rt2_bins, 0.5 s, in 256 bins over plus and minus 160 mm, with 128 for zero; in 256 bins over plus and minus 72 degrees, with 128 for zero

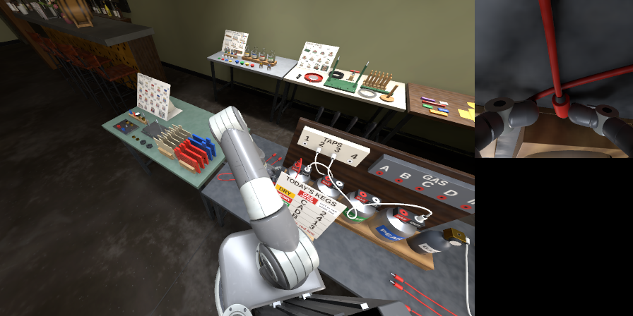R 479 -184 774, -23 -44 -87, 86 -50 3, 29, tips 0 -27 158, 30 125 157, 0 25 160, -30 125 157. Base. Camera 15 142 1669, 62 -12 -77, -19 -98 0

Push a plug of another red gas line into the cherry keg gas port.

0 128 128 119 128 128 128 216 128 131 128 128 127 129 128 126 127 128 127 129 128 128 128
